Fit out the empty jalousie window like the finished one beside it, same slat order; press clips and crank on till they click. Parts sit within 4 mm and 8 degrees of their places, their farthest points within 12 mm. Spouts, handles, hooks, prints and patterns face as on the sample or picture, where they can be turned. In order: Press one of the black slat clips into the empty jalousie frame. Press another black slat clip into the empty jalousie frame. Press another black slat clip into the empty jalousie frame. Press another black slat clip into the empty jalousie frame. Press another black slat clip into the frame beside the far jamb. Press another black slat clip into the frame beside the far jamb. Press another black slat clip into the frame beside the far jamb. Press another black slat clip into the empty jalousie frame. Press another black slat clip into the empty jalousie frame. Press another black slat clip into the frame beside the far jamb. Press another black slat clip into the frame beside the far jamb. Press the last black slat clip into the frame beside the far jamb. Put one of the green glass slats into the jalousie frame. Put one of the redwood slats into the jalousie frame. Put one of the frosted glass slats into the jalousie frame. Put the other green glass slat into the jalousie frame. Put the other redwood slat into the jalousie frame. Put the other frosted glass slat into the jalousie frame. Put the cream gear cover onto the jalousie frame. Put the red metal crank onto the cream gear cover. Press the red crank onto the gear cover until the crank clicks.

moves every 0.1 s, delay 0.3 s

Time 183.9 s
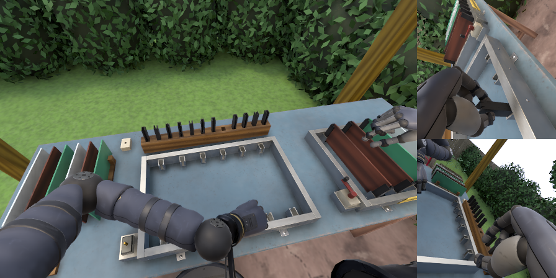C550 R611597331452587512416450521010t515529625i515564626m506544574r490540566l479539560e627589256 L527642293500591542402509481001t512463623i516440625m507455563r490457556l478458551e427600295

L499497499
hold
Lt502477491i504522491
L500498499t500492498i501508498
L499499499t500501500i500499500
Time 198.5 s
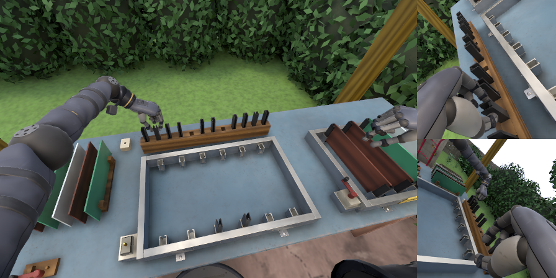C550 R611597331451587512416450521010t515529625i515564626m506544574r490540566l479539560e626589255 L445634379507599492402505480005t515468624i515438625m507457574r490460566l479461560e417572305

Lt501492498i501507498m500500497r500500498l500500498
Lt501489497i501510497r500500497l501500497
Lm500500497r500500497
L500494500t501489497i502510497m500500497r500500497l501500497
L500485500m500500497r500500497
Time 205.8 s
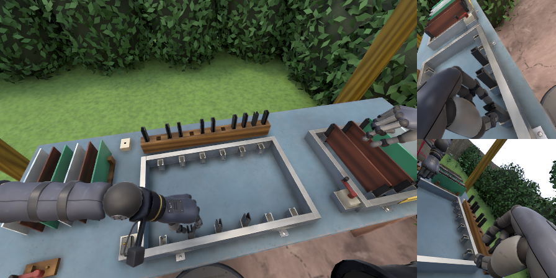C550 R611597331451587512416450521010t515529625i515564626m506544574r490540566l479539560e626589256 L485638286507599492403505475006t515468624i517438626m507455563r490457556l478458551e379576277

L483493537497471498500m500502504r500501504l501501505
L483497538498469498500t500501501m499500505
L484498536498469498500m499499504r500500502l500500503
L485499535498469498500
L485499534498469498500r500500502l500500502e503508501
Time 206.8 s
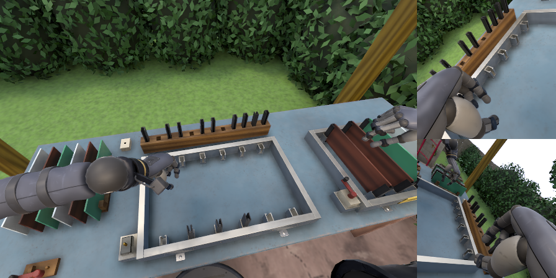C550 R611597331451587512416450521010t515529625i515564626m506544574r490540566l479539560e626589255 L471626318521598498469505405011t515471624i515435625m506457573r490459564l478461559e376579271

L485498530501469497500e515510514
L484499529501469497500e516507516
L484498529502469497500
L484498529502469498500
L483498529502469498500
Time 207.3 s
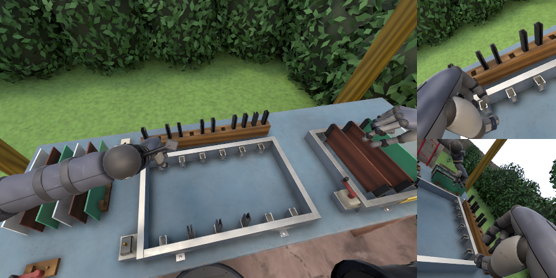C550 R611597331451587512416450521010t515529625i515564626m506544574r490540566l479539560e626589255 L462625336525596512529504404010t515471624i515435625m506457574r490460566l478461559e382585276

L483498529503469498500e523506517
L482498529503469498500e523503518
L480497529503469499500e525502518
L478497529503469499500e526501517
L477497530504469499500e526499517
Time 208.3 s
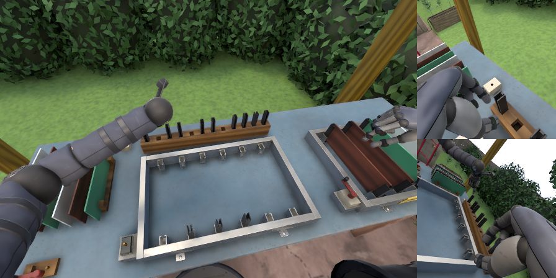C550 R611597331452587512416450521010t515529625i515564626m506544574r490540566l479539560e626589255 L441622368501592539599504487010t515471624i515435625m506457574r490460566l478461559e408589294

L498519501
L499517500
L500515499
L500509499
hold
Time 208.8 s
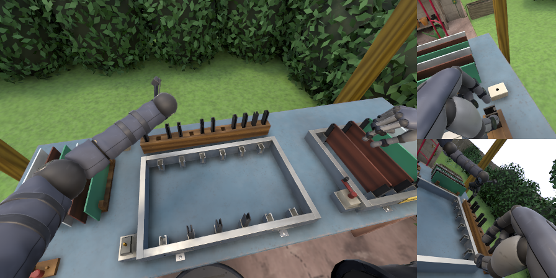C550 R611597331451587512416450521010t515529625i515564626m506544574r490540566l479539560e626589255 L433630376486590540598505521010t515471624i515435625m506457574r490460566l478461559e418591297

hold
hold
L502500501
L503500501
L502499501
hold
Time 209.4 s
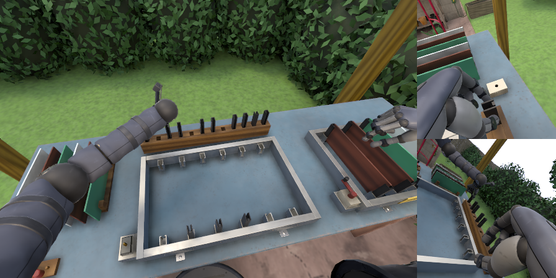C550 R611597331451587512416450521010t515529625i515564626m506544574r490540566l479539560e626589255 L433634376486590541598505521010t515471624i515435625m506457574r490460566l478461559e418593297

hold
hold
Lt500495500i500504500
hold
Lt500495500i500504500
Lt500495500i501505500
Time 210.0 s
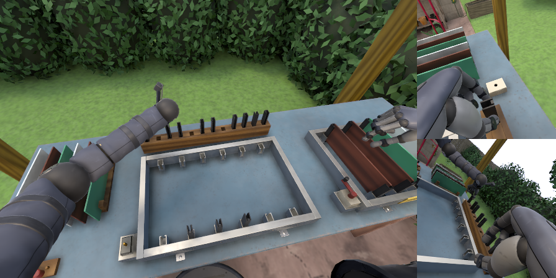C550 R611597331451587512416450521010t515529625i515564626m506544574r490540566l479539560e626589255 L434634376487590540598505521010t515471624i515435625m506457574r490460566l478461559e419593297

Lt500495500
Lt500497499i500503499
Lt500494497i500507497m500500498r500500498l500500499
Lt500489496i501511496m500500497r500500497l501500497
L500495500t501489496e498495502
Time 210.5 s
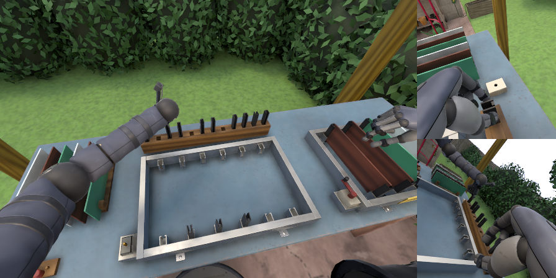C550 R611597331451587512416450521010t515529625i515564626m506544574r490540566l479539560e626589255 L434634376487590541598505521003t515466625i516439626m506457574r490460566l478461559e419593297

L500485499m500500497r500500497
L500476499m500500497r500500497l501500498
L500471500500501499500m500500497l500500498
L501471495500507499500m500500497r500500497l500500498
L503476485500516500500m500500497l500500498
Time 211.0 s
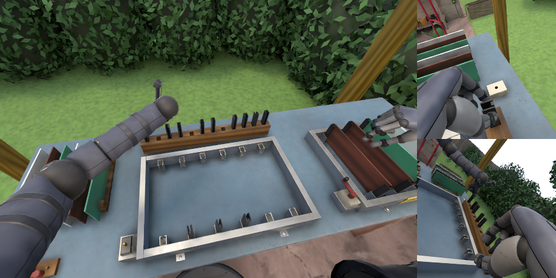C550 R611597331451587512416450521010t515529625i515564626m506544574r490540566l479539560e626589255 L434630376487590541598505521002t515465624i516440625m506456571r491460562l479461556e418591298

L506484474500524500500m500500497r500499497l500499498e461499482
L508493465500529500500e456500475
L509499462500531500500m500500497l500499498e456502470
L509502463499532500500r499499499e459500468
L510502465499532500500e461496467
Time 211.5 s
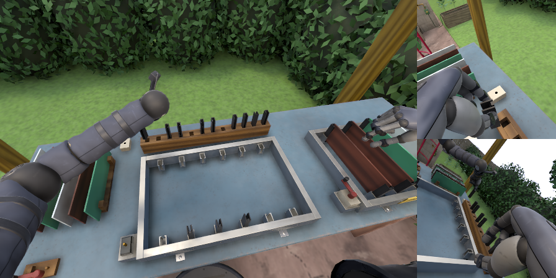C550 R611597331451587512416450521010t515529625i515564626m506544574r490540566l479539560e626589255 L436618370496590543600505499002t515465624i516440625m506456567r491460559l479460553e406588294

L510502467500532500500m500499498r499499499l500499499e462492465
L509502468500532499500e464489463
L508502468499532499500e466486462
L508502469500532500500r500498499e470484463
L509502470500532500500e474482464
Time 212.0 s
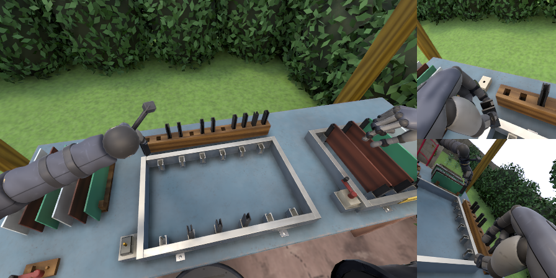C550 R611597331451587512416450521010t515529625i515564626m506544574r490540566l479539560e626589255 L443618348523591536577505437002t515465624i516440625m506456563r490458557l478459551e384587276

L509502471500532499500e477480465
L509502471500532499500e481479468
L509502471500532499500e485479473
L509502472499532500500
L509502472499532500500
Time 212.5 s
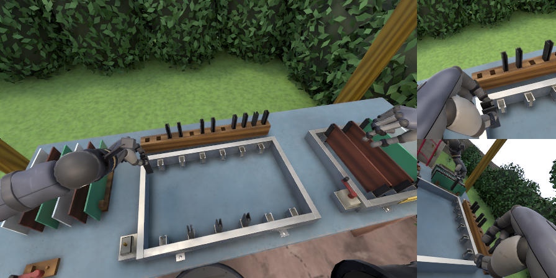C550 R611597331451587512416450521010t515529625i515564626m506544574r490540566l479539560e626589255 L448620330539591516527505404003t515465624i516440625m506455562r490457556l478458551e368578257

L510501472500532499500
L510501471500532499500
L510502471500532499500
L511502470500532499500
L512502469500532500500
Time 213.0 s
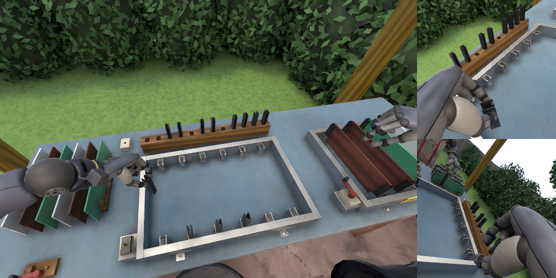C550 R611597331451587512416450521010t515529625i515564626m506544574r490540566l479539560e626589255 L454620312541591490467504406003t515465624i516440625m506455562r490457556l478458551e362568246

L513503467500533500500
L513504465499533500500
L513507467499530500500
L511512472500526500500
L507514481500520500500e508510516
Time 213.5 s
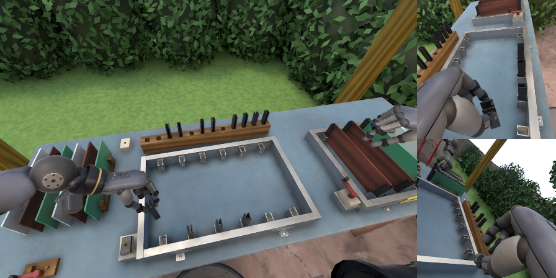C550 R611597331451587512416450521010t515529625i515564626m506544574r490540566l479539560e626589255 L460622293528591468418505443003t515465624i516440625m506455562r490457556l478458551e363567248

L503513491500513500500e506505513
L501509497500507500500e504504508
L501504499
hold
L500500500500500500500
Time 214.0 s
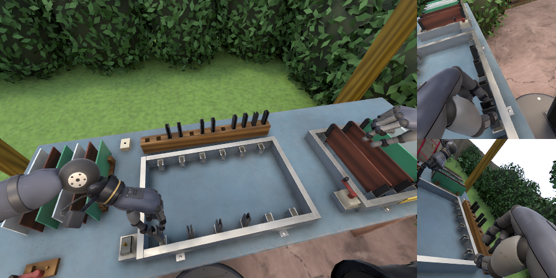C550 R611597331451587512416450521010t515529625i515564626m506544574r490540566l479539560e626589255 L464628282514591460403505477003t515465624i516440625m506455562r490457556l478458551e367573256

hold
hold
L500501500500498500500
L500503499500497500500
L500505499500497500500
L500505499500497500500
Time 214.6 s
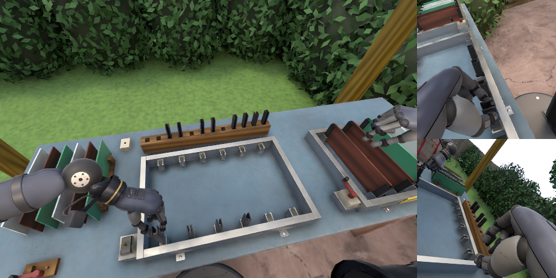C550 R611597331451587512416450521010t515529625i515564626m506544574r490540566l479539560e626589255 L464629282513591460402505479003t515465624i516440625m506455562r490457556l478458551e367574257

L500505500
L500504500
L500506500t502490497
L500509500
L500512500
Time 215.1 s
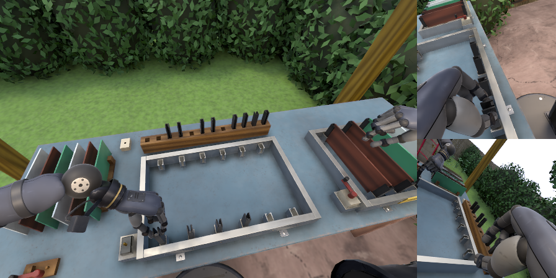C550 R611597331451587512416450521010t515529625i515564626m506544574r490540566l479539560e626589256 L464631281515590460404505474003t515465624i516440625m506455562r490457556l478458551e367574256

L499514500
L500514500
L500511500
L500506499
hold
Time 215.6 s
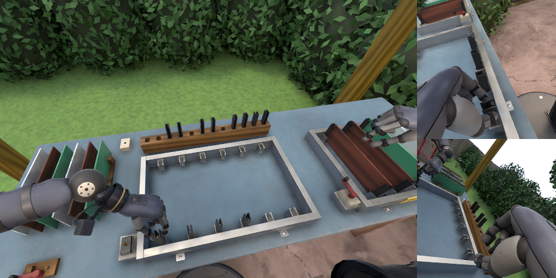C550 R611597331451587512416450521010t515529625i515564626m506544574r490540566l479539560e626589255 L464637282515591460404505474003t516465624i516440625m506455562r490457556l478458551e368576256

hold
hold
L499502500t502482494i503518493m500500501r500501501l500500501
L499505500t503473488i505527487
L500507500t504471487i506528486
L500510500r500499499
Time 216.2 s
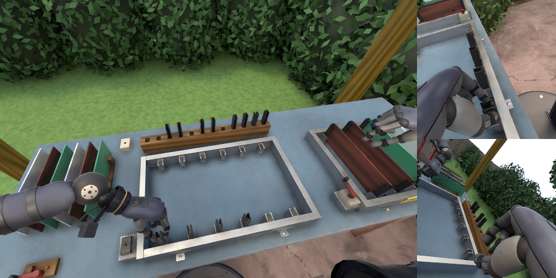C550 R611597331451587512416450521010t515529625i515564626m506544574r490540566l479539560e626589255 L464640281515591460404505474003t516465624i516440625m506455562r490457556l478458551e368578256

L499514500l501500499
L499516500t502471487i505527487
L499516499
L499515499
L499508499
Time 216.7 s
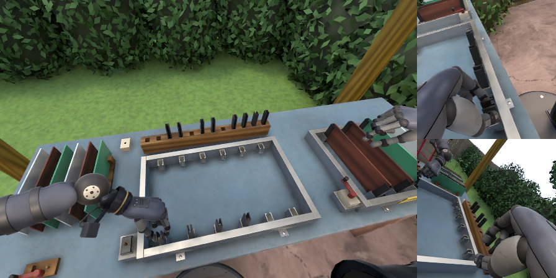C550 R611597331451587512416450521010t515529625i515564626m506544574r490540566l479539560e626589256 L464641282516591461404505474001t517464624i516441624m506455563r490457556l478458552e368579256

L499501498
L499498498
L499496499
hold
L500497500
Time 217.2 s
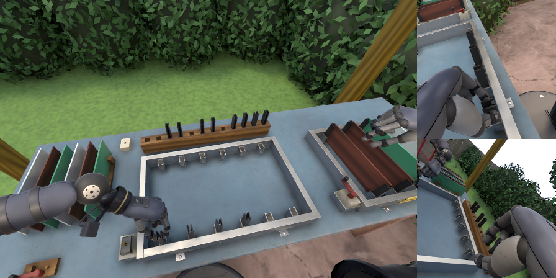C550 R611597331451587512416450521010t515529625i515564626m506544574r490540566l479539560e626589256 L464641282515591460404505474001t517465624i517441625m506455563r490457556l478458551e368579256

hold
L500497500
Lt503479492i503522491m500500499
L500498500t501492498i501508498m500500499
L500500500t500501500i500499500m500500501
Lt500502500i501498500m500500501
L500498500t500503500i500497500
L500491500
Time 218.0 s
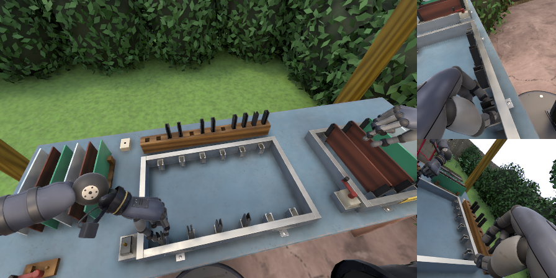C550 R611597331451587512416450521010t515529625i515564626m506544574r490540566l479539560e626589255 L464641281515591460404505474002t515465624i516440625m506455563r490457556l478458551e368578255

L500482501
L501474504501500501500t500503500m500500502r500502502l500501502e498488504
L503471511503500501500m500499504r500501504l500501503e500487509
L507478526505501501500i499499500m500500505r500502507l501502506e506493519
L511486541506501502500l500501504
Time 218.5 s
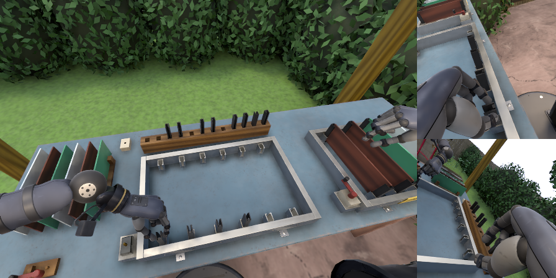C550 R611597331451587512416450521010t515529625i515564626m506544574r490540566l479539560e626589255 L464638281515591460404505474007t515468624i516436625m506455564r490457556l478458551e368577255

L513492548507500502500m500503505r500500504
L514495549508500502500m500502504r500500502l500500502
L513497548509501502500m500501504r500500502
L513497547510501502500
L513497547510501502500m500499502r500500502l500500502e520497528
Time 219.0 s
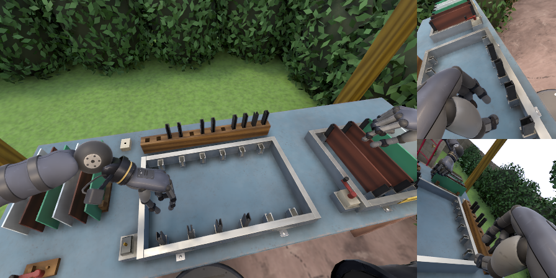C550 R611597331452587512416450521010t515529625i515564626m506544574r490540566l479539560e626589255 L468626298512594469403504475010t515471624i515435625m506456569r490459563l478460556e372574267

L513497548510500502500r500501501
L513497548510500502500r500501501
L513497547511501502500l501500501
L512497547511501502500
L513496547510500502500
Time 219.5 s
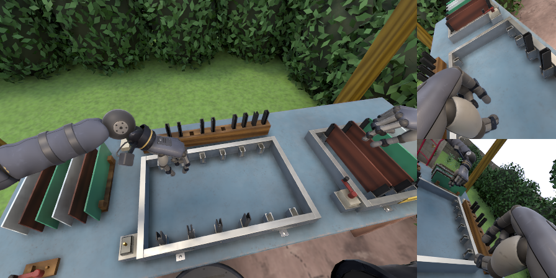C550 R611597331452587512416450521010t515529625i515564626m506544574r490540566l479539560e626589255 L476624326508599486403505477010t515471624i515435625m507457574r490459566l478461559e384574283

L513497548510500502500e527494521
L513498548510501502500
L513497548510501502500
L513497547510500502500
L513499547509500502500
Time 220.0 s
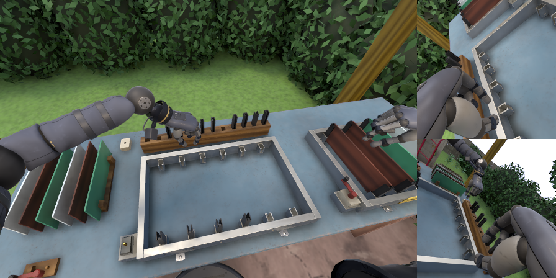C550 R611597331452587512416450521010t515529625i515564626m506544574r490540566l479539560e626589255 L483623353504600505402505479010t515471624i515435625m507456574r490460566l479461560e398573296

L512502546508500501500
L510510537507500501500
L506519525506500501500
L502521512
L500520503502500500500
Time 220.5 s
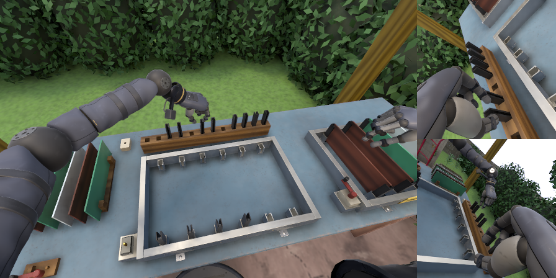C550 R611597331452587512416450521010t515529625i515564626m506544574r490540566l479539560e626589255 L490622380501598520402505481010t515471624i515435625m507456574r490460566l479461560e419573305

L499517500
L499514500e502504499
L500507500
hold
L500500500
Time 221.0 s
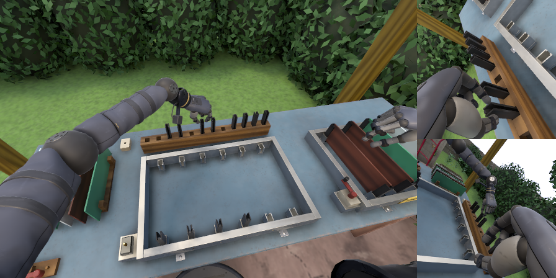C550 R611597331451587512416450521010t515529625i515564626m506544574r490540566l479539560e626589255 L492632387500597526402505482010t515471624i515435625m507456574r490460566l479461560e428578306

hold
Lt500497500i500504500
Lt500496500i501505500
Lt500496500i501505500
Lt500496500i501506500
Lt500501500i500501500
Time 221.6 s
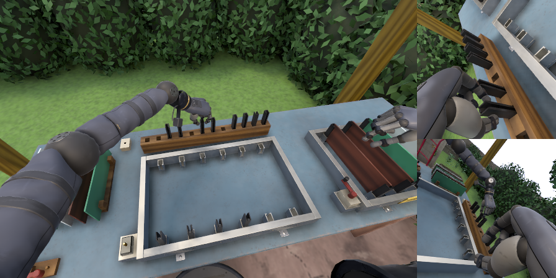C550 R611597331451587512416450521010t515529625i515564626m506544574r490540566l479539560e626589255 L492634387500597526402505482009t515470624i515436626m507456574r490460566l479461560e428578306

Lt500496499i500505498r500500499l500500499
Lt501491497i501509496m500500497r500500497l500500497
Lt501488496i501510496
L500499500m500500497r500500497
L500492499i502510497m500500497r500500497l501500498
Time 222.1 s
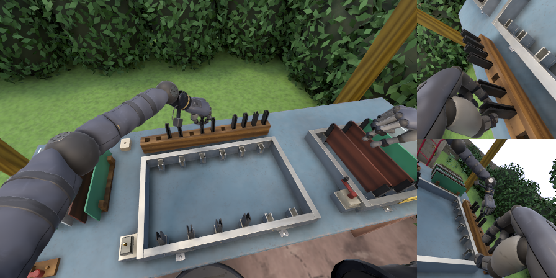C550 R611597331451587512416450521010t515529625i515564626m506544574r490540566l479539560e626589255 L492634387500597526402505482005t515468624i516440626m507456574r490460566l479461560e428578306

L500483499m500500497l501499498
L500476500t501490497m500500497r500500497l501499498
L499474497m500500497r500500497l500500498
L500481482
L501491466m500500497r500499497l500500498e466496492
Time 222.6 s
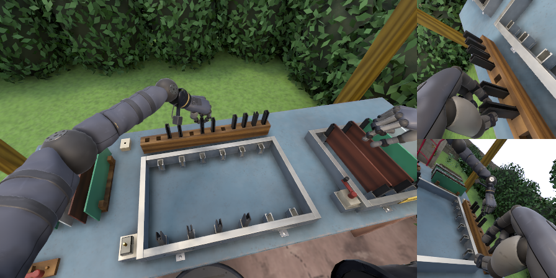C550 R611597331451587512416450521010t515529625i515564626m506544574r490540566l479539560e626589255 L492632387500597526402505482003t515466624i516441625m507456570r490460562l479460556e427576306

L500500457e463498488
L500505454m500500497l500499498e466499487
L501508457
L501509464m500499498r499499499
L501511476
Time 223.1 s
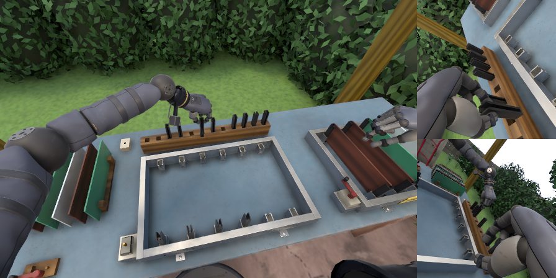C550 R611597331451587512416450521010t515529625i515564626m506544574r490540566l479539560e626589255 L492623377500596526402505482003t515466624i516441625m507456566r491460558l479460553e413573303

L501511488
L500507496r500498499l500499499
L500502499
hold
hold
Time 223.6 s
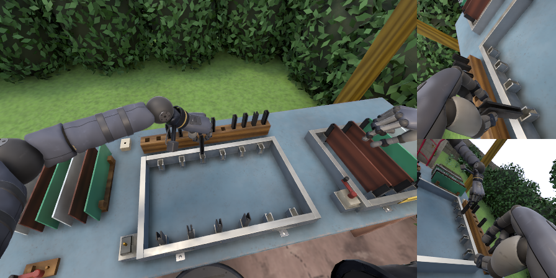C550 R611597331451587512416450521010t515529625i515564626m506544574r490540566l479539560e626589256 L492628359500596526402505482003t515466624i516441625m507455563r490458556l478459552e404575299

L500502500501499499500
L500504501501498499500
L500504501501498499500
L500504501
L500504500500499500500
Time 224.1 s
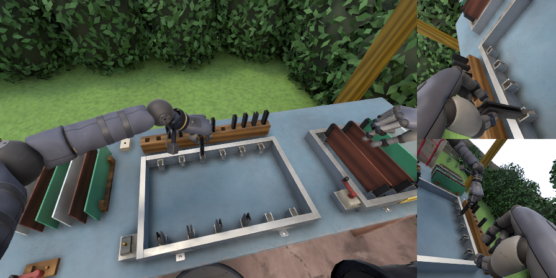C550 R611597331451587512416450521010t515529625i515564626m506544574r490540566l479539560e626589255 L492630358501596527402506481003t515466624i516441625m507455563r490457556l478458551e403575298

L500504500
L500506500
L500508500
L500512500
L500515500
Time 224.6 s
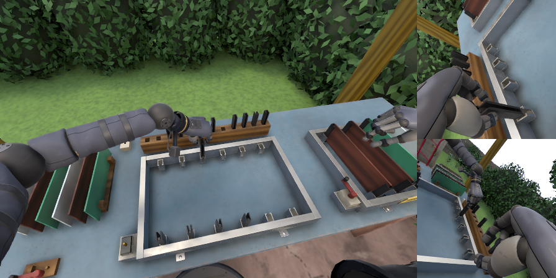C550 R611597331451587512416450521010t515529625i515564626m506544574r490540566l479539560e626589255 L492632359501596527402507479003t515466624i516441625m507455563r490457556l478458551e404577298

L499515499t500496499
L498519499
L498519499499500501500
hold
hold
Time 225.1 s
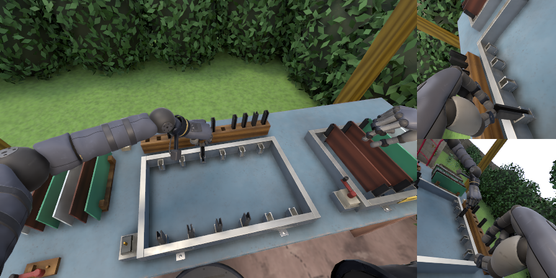C550 R611597331451587512416450521010t515529625i515564626m506544574r490540566l479539560e626589257 L493635360502596529403508479000t516462623i517450622m507455563r490457556l478458551e404579298

hold
L498517499
L497514499t500498499i499498501m500500502r500501502l500501501
L497510499t500504501i499491503m500501504r500502506l501502505
L498507499t500509502i498486504m499501509r500501506l500501506
L498503499i498485503m499501506r500502508l501502507
L498500499t500507501i498483503m500500503
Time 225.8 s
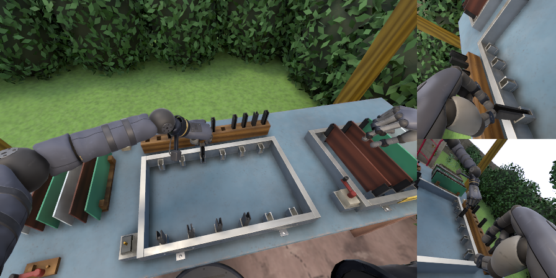C550 R611597331451587512416450521010t515529625i515564626m506544574r490540566l479539560e626589256 L493635360502596529403508479000t515462623i517450622m507455563r490457556l478458551e404580298

L500499500t500503500i498483503m500500502
L500497500i499497501m500500502l500500501
L500503499i500502500
L499510500m500500502
L500514500i500503499m500500502e503503500
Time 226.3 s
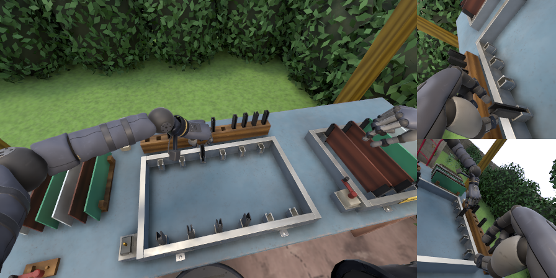C550 R611597331451587512416450521010t515529625i515564626m506544574r490540566l479539560e627589255 L492635358501596528402507479010t515471624i515434625m506456570r490460565l479461559e404579297

L500513500i500502500m500500502
L500507500
hold
hold
L500500500
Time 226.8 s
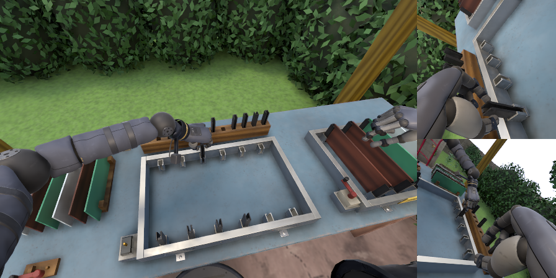C550 R611597331452587512416450521010t515529625i515564626m506544574r490540566l479539560e626589255 L492640358501596528402507479011t515472624i515435625m506457574r490460566l479461559e404581297

Lt499497500i500505500
Lt500496500
Lt500496500i501506500
Lt500496500i500503500
Lt500496500i500501499
Lt500501500i500503499
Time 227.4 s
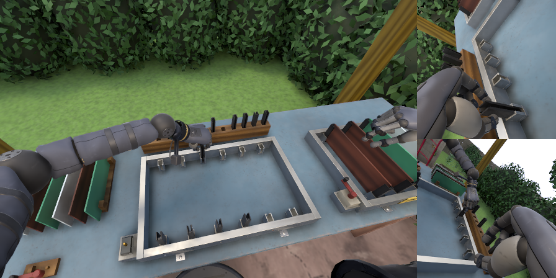C550 R611597331451587512416450521010t515529625i515564626m506544574r490540566l479539560e626589255 L492640358501596528402507479007t515470624i515438626m506457574r490460566l479461559e405581297

Lt500497499i501508498m500500499
Lt501493498i502512497m500500497r500500498l500500498
Lt501489497i502514496r500500497l501500497
Lm500500497
Li502513496m500500497r500500497l501499497
Lm500500497r500500497
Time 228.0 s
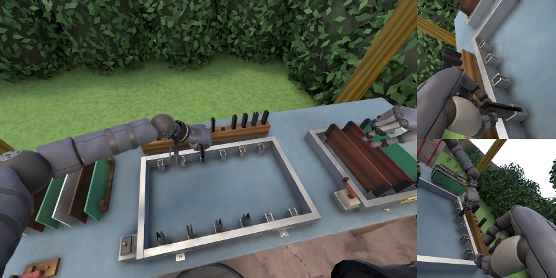C550 R611597331451587512416450521010t515529625i515564626m506544574r490540566l479539560e626589255 L492640358501596528402507479004t515467624i515440626m506456574r490460566l479461559e405581297

Lm500500497l500500498
Lt501487496i503516494m500500497r500500497l500500498
L499502499t503477491i505525489m500500497l500500498
L499504499t503471487i506531484m500500497r500499498l500499498
L499507499m500500497r500499498
L499511499t504471487i507531484l500499499
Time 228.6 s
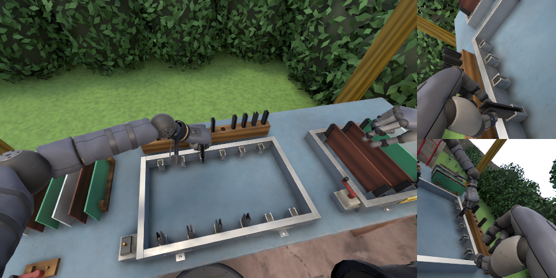C550 R611597331451587512416450521010t515529625i515564626m506544574r490540566l479539560e626589255 L492640358501596528402507479003t515466624i516441626m506456568r490460560l479461554e404581297

L499515499i506531484m500499498r499499499l500499499
L499519499r499499499l500499499
hold
L498517500
L498511500r500499499
